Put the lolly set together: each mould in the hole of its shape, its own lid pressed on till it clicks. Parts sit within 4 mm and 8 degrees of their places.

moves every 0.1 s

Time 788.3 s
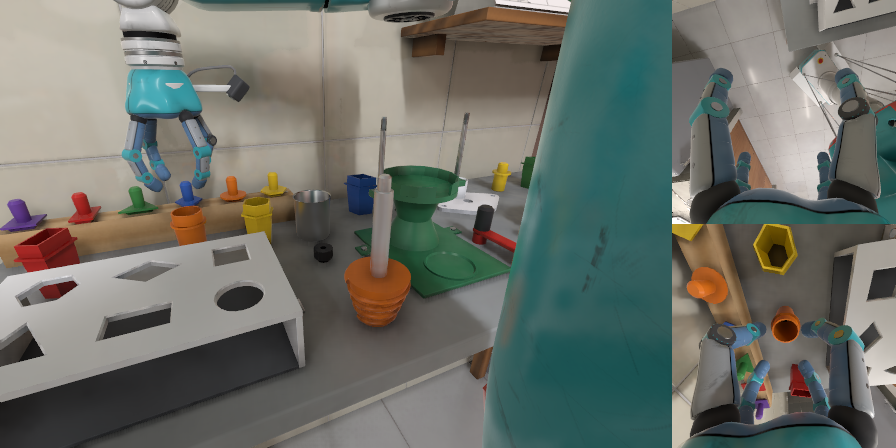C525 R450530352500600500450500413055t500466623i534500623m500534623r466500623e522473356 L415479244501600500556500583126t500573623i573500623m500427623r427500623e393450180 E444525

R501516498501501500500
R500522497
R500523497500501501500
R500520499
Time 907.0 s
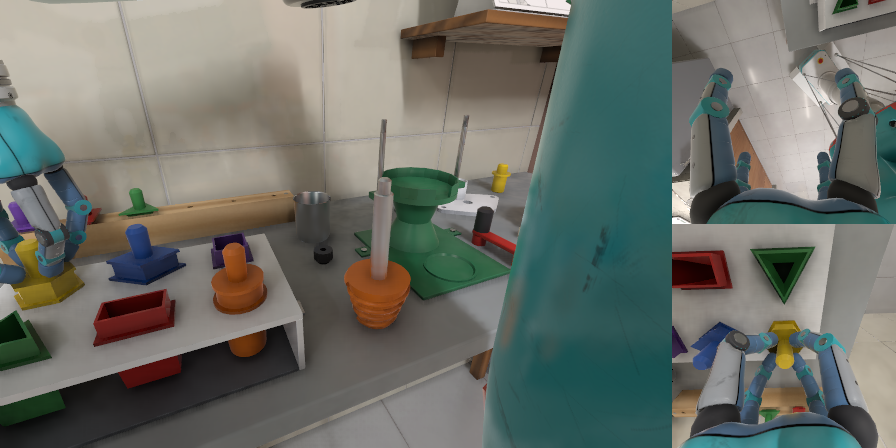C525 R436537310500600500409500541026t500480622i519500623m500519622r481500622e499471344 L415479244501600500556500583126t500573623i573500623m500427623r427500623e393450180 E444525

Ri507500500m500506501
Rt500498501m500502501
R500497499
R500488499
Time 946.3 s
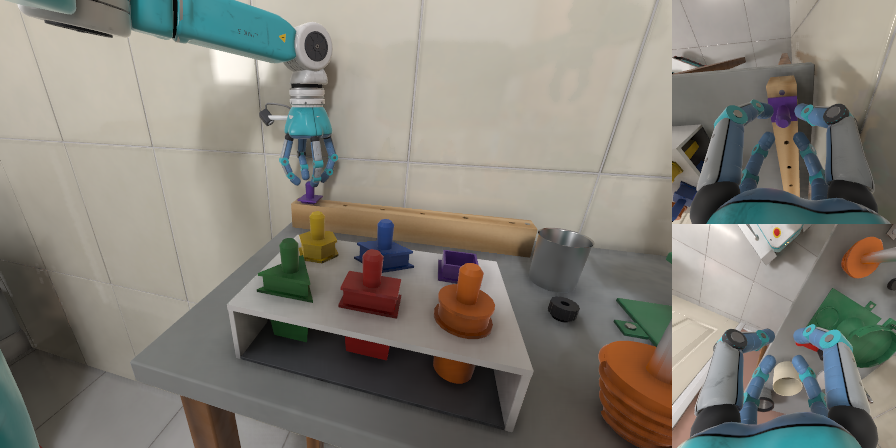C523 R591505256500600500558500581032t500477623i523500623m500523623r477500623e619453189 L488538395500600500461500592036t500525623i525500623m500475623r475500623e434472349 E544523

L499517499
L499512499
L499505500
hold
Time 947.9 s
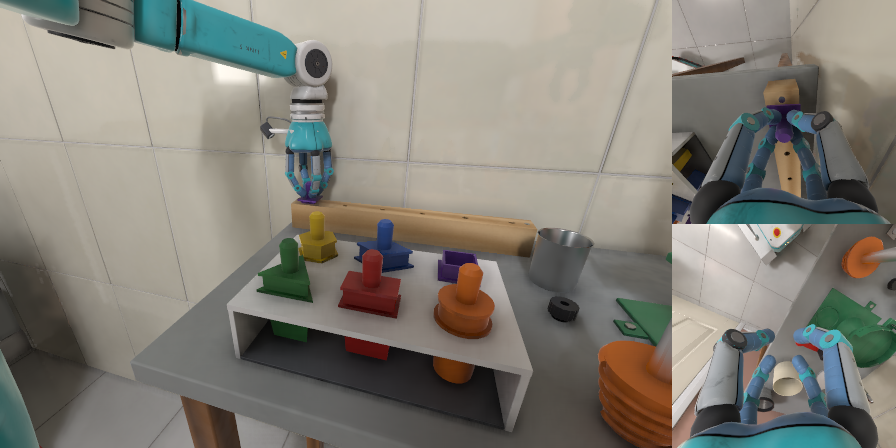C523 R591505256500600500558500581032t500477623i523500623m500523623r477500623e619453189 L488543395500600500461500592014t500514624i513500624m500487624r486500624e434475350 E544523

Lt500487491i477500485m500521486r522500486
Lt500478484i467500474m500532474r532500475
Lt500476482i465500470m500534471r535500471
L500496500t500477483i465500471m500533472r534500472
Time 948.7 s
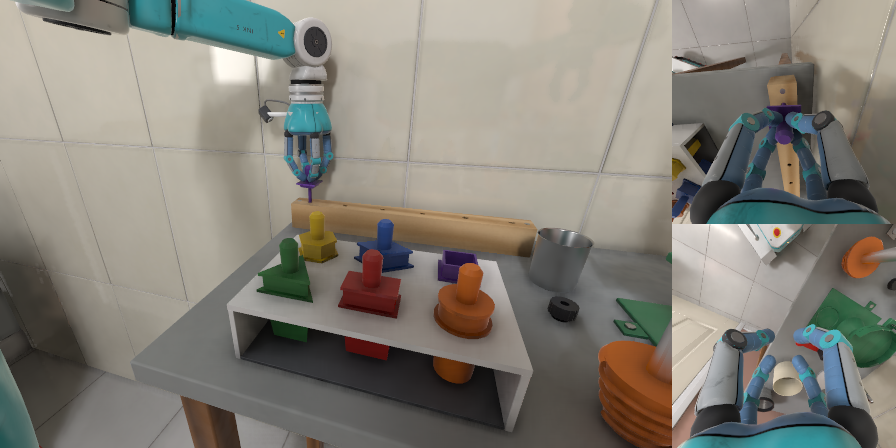C523 R591505256500600500558500581032t500477623i523500623m500523623r477500623e619453189 L488534395500600500461500592010t500512622i511500623m500489623r488500622e434472349 E544523

L500472500
L499476500
L499486500
L499495499
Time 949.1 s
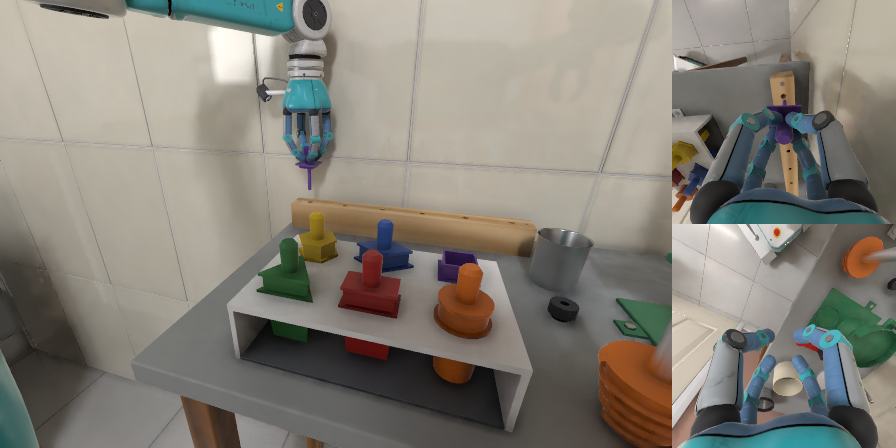C523 R591505256500600500558500581032t500477623i523500623m500523623r477500623e619453189 L488526395500600500461500592010t500512622i511500623m500489623r488500622e433468349 E544523

hold
hold
L505495490
L512492479
L519489468
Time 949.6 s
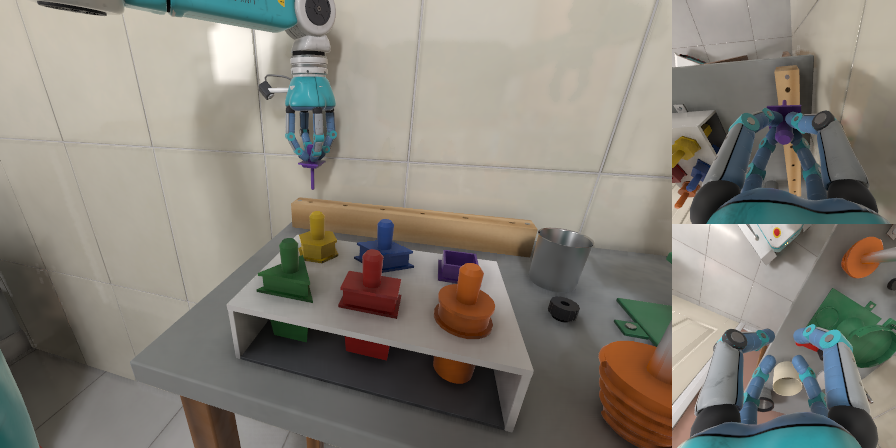C523 R591505256500600500558500581032t500477623i523500623m500523623r477500623e619453189 L491525391500600500461500592010t500512622i511500623m500489623r488500622e433467349 E544523

L523489461500499500500
L526489456
L528489454e509494501
L528490454499499499500e511493501
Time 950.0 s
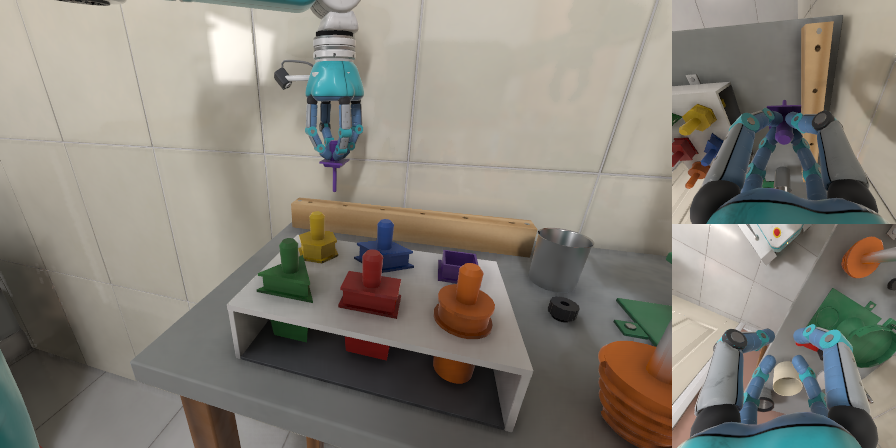C523 R591505256500600500558500581032t500477623i523500623m500523623r477500623e619453189 L502521373500600500461500592010t500512622i511500623m500489623r488500622e434465349 E544523

L528491454
L528492454
L528491454500499500500
L528492454
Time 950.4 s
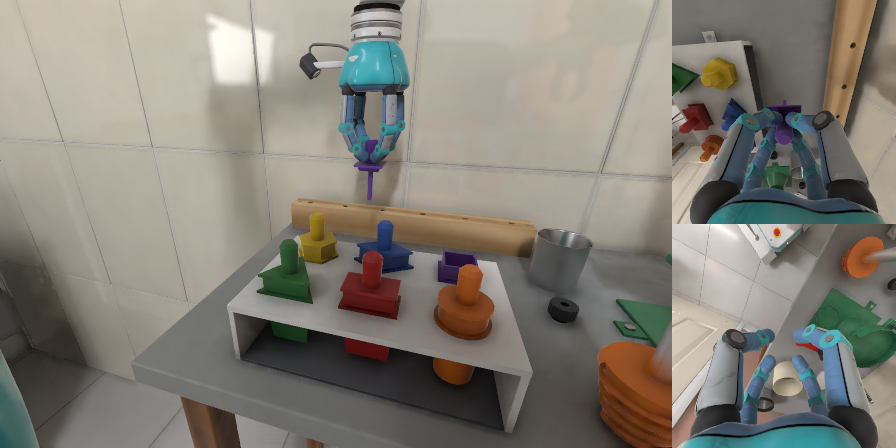C523 R591505256500600500558500581032t500477623i523500623m500523623r477500623e619453189 L514518353500600500459500591010t500512622i511500623m500489623r488500622e442464350 E544523

L528493453
L528496453
L527498455499499500500
L524501460
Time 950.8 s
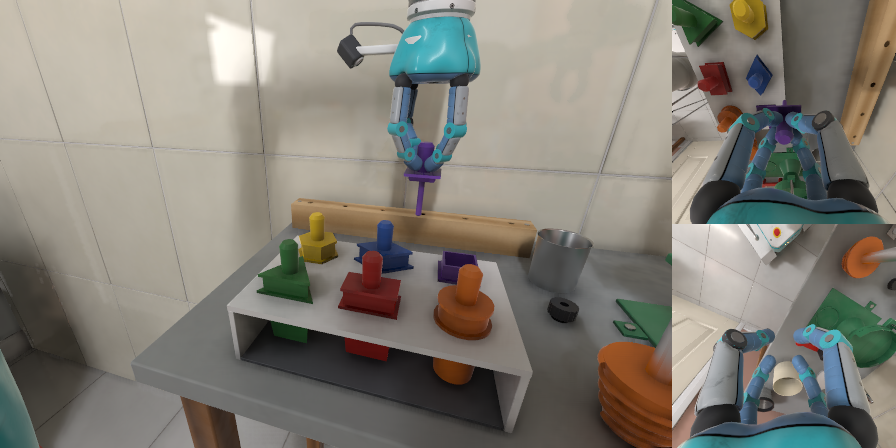C523 R591505256500600500558500581032t500477623i523500623m500523623r477500623e619453189 L527517334500600500458501591010t500512622i511500623m500489623r488500622e456464349 E544523

L520504466
L514507476
L508508486
L503505493
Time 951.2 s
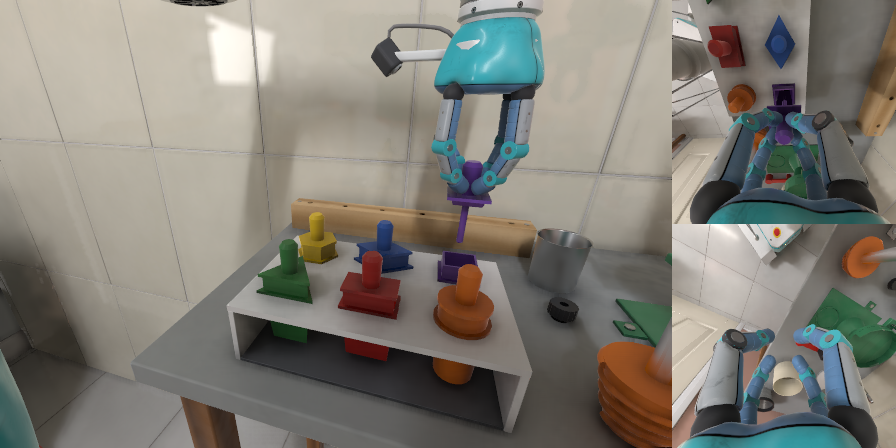C523 R591505256500600500558500581032t500477623i523500623m500523623r477500623e619453189 L533519323500600499458501591010t500512622i511500623m500489623r488500622e465466348 E544523

hold
hold
hold
L500499500500499500500
hold
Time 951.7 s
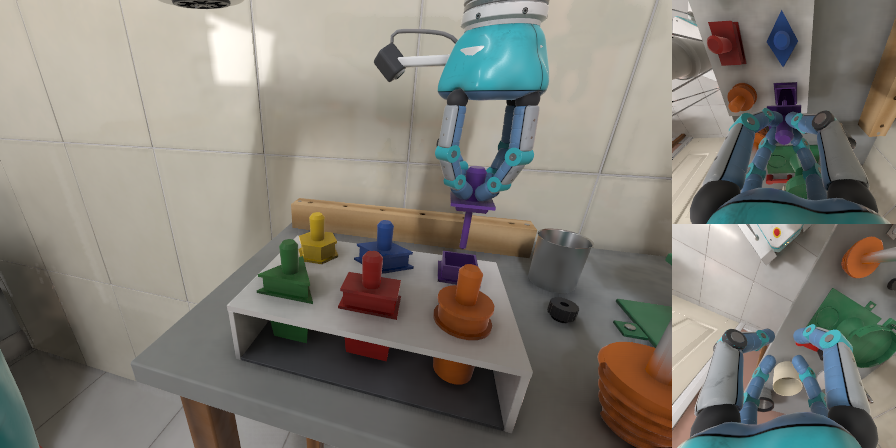C523 R591505256500600500558500581032t500477623i523500623m500523623r477500623e619453189 L534520322500600499458501591010t500512622i511500623m500489623r488500622e466466347 E544523

hold
hold
L499507500
L499517501
L499523501500499499500
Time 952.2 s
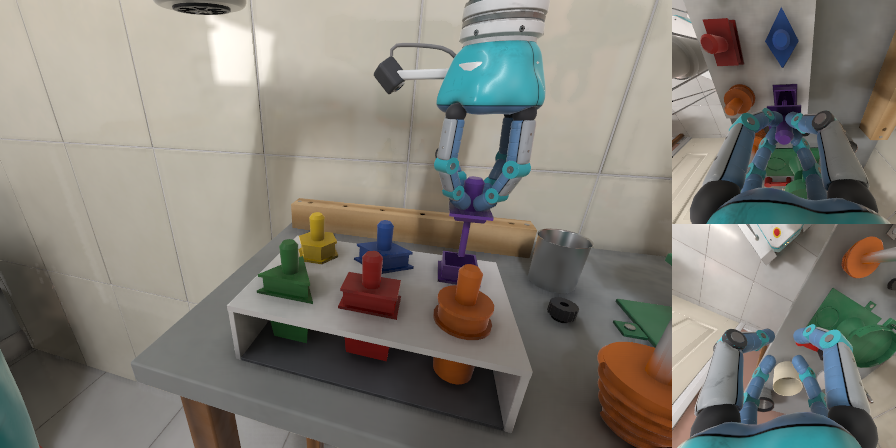C523 R591505256500600500558500581032t500477623i523500623m500523623r477500623e619453189 L534524323500600499457501590010t500512622i511500623m500489623r488500622e466468348 E544523

L500524501
L500520500
L500515499
L499511499
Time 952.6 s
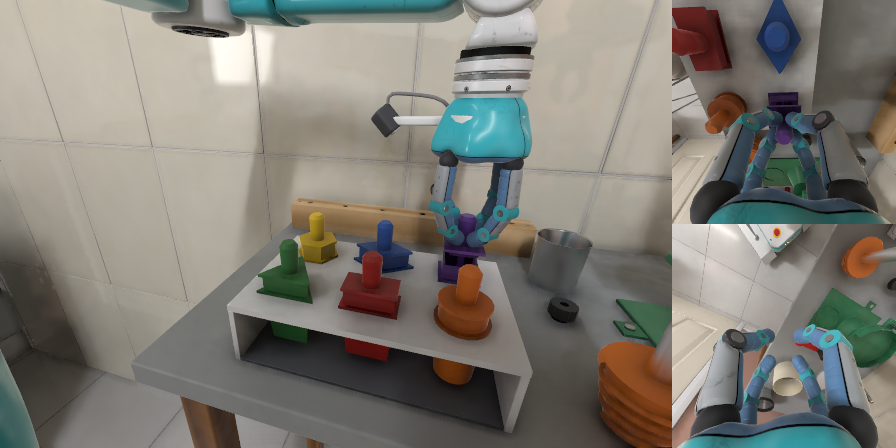C523 R591505256500600500558500581032t500477623i523500623m500523623r477500623e619453189 L534533323501600499457501590010t500512622i511500623m500489623r488500622e466473348 E544523

L499508500
L499506500e500500500
L500505499
hold
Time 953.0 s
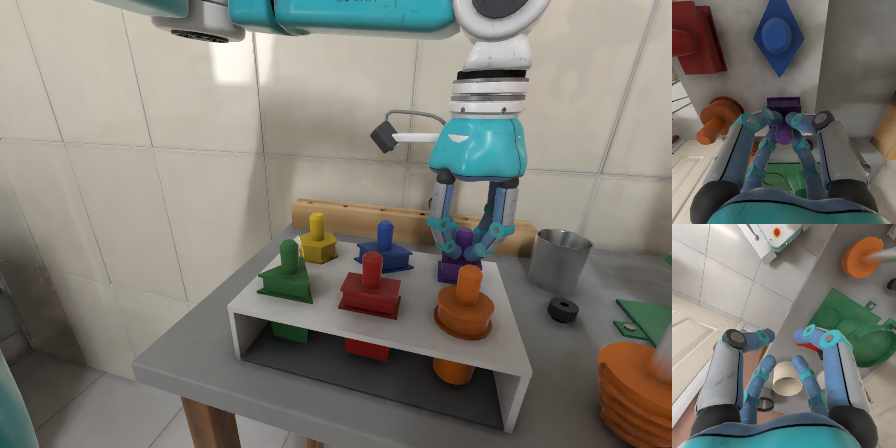C523 R591505256500600500558500581032t500477623i523500623m500523623r477500623e619453189 L534537323501600499457501590010t500512622i511500623m500489622r488500622e466474348 E544523

hold
hold
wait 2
L500505500
L500508500
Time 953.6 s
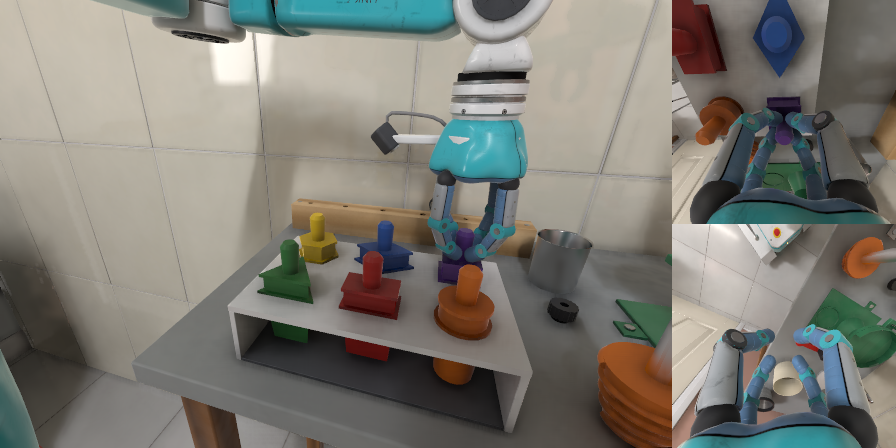C523 R591505256500600500558500581032t500477623i523500623m500523623r477500623e619454189 L534537323501600499457501590009t500512622i511500622m500489622r489500622e466474348 E544523

L499510500
L500512500
hold
L500511500
L500505500
L500499500
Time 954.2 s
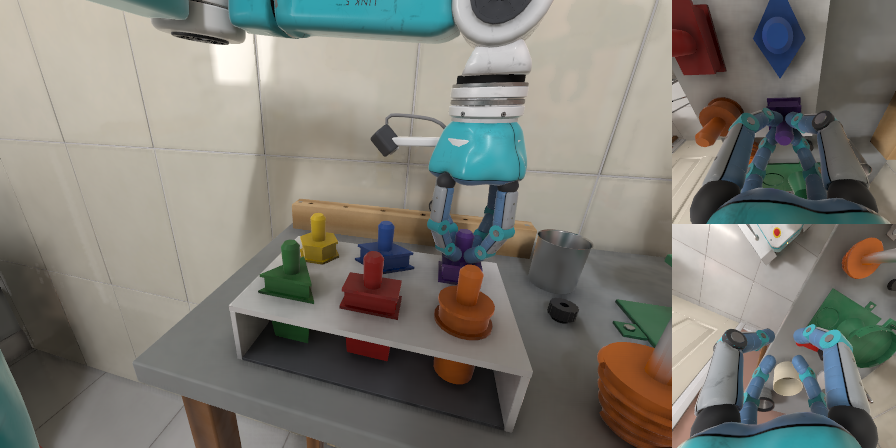C523 R591505256500600500558500581032t500477623i523500623m500523623r477500623e620454189 L534537323502600500457501590009t500512622i511500622m500489622r489500622e466475348 E544523

L500494500
L500490500
L500491500
R499498499
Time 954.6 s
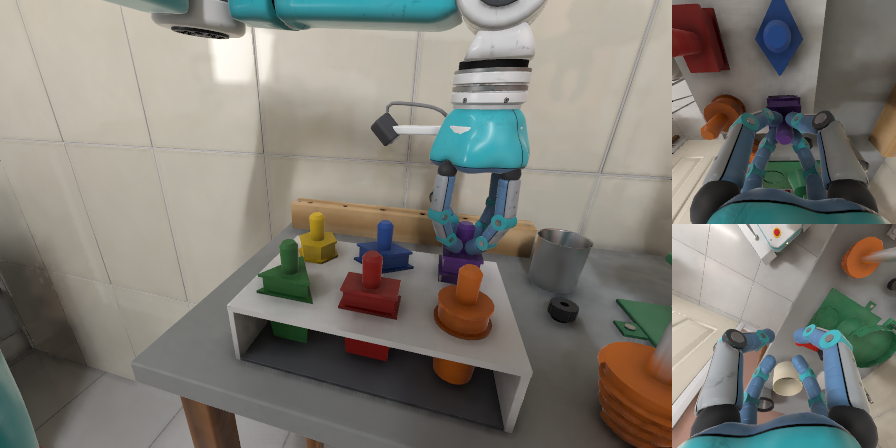C523 R591505256500600500558500581032t500477623i523500623m500523623r477500623e619453189 L534535323501600499457501590010t500512622i511500622m500489622r488500622e466473348 E544523

hold
L499498499
hold
hold
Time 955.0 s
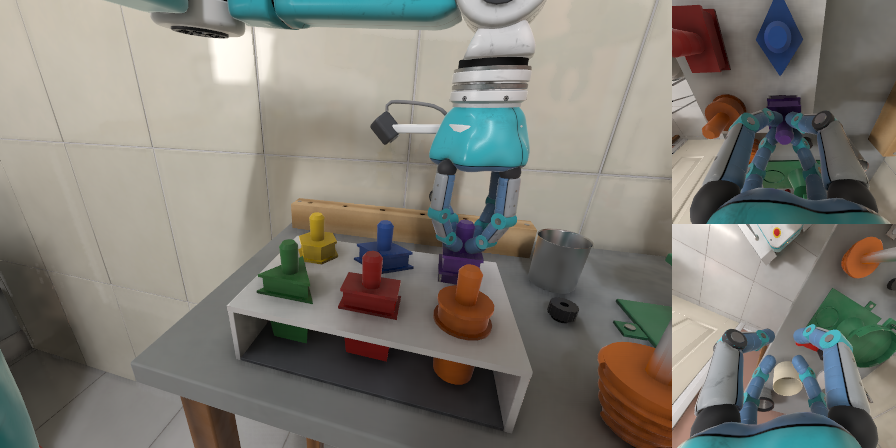C523 R591505256500600500558500581032t500477623i523500623m500523623r477500623e619453189 L534534323501600499456501590010t500512622i511500622m500489622r488500622e466473348 E544523

hold
L500502500
L500505500
L500506500
L500503500t500482489i472500481m500527481r527500481
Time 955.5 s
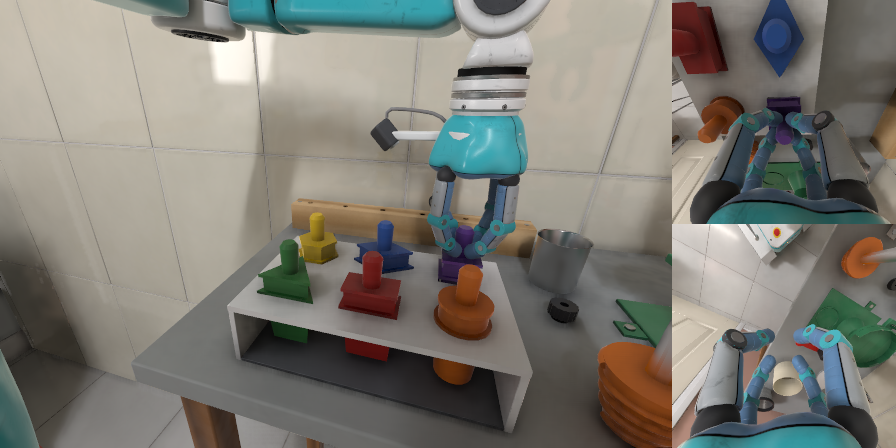C523 R591505256500600500558500581032t500477623i523500623m500523623r477500623e619453189 L534536323501600499456501590010t500512622i511500622m500489622r488500622e466474348 E544523

Lt500494497i489500495m500510495r510500495
Lt500501500i501500500m500499500r499500500
L500500500t500502500i502500500m500498500r498500500
Lt500503499i502500499m500498499r497500499
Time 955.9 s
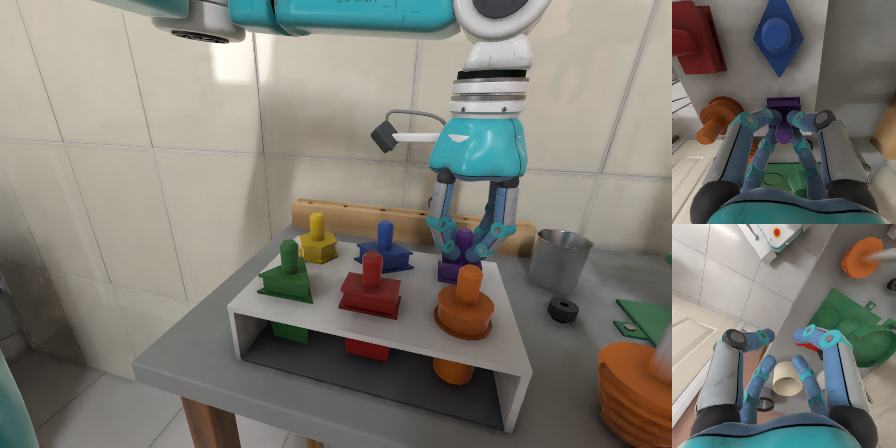C523 R591505256500600500558500581032t500477623i523500623m500523623r477500623e619453189 L534537323501600499457501590014t500514622i514500623m500487623r486500623e466474348 E544523

Lt500504499i503500499m500497499r497500499
Lt500508500i510500499m500490500r492500500
L499499499t500506501i511500500m500491501r492500501
Lt500504501i507500501
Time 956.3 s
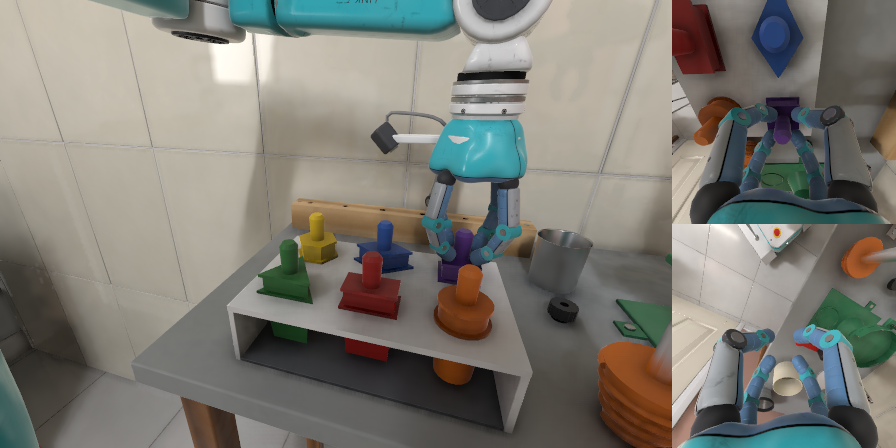C523 R591505256500600500558500581032t500477623i523500623m500523623r477500623e619453189 L534537323501600499456501590028t500521622i521500622m500480623r480500622e466474348 E544523

Lt500502501i502500501
L499497499
L499489499
L499479499
